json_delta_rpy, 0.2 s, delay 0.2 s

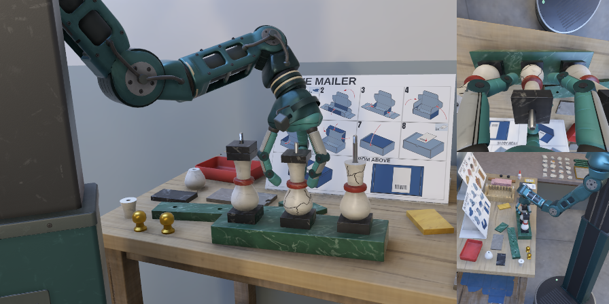R 156 -461 133, 0 1 -100, 90 44 1, 57, tips 0 -37 152, 32 18 152, -32 19 152. Base. Camera -714 -151 428, 95 -20 -25, -22 -97 -6

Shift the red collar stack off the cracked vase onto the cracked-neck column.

{"arm": {"position": {"x": 0.0, "y": 0.0, "z": -0.3}, "grip": 0.15, "thumb": {"thumb_x": 0.0, "thumb_y": 6.4, "thumb_z": -3.3}, "index": {"index_x": -9.0, "index_y": -5.1, "index_z": -4.8}, "middle": {"middle_x": 9.9, "middle_y": -5.5, "middle_z": -4.8}}}
